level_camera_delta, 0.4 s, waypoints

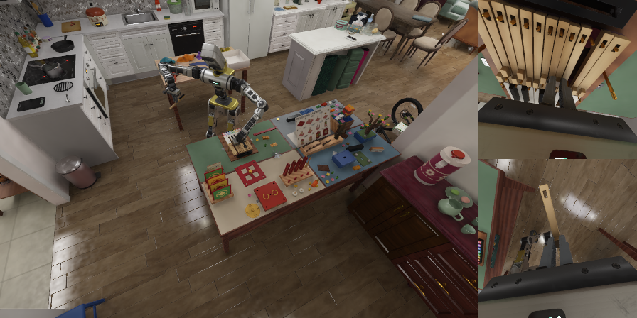R -532 1126 1478, 0 100 0, -90 0 43, 8. L 21 1350 1175, -15 93 34, -91 0 -41, 9. Base. Camera 1407, 2 80 60, 100 -3 0

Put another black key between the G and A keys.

R500500500500500500492 L500500500499500500515
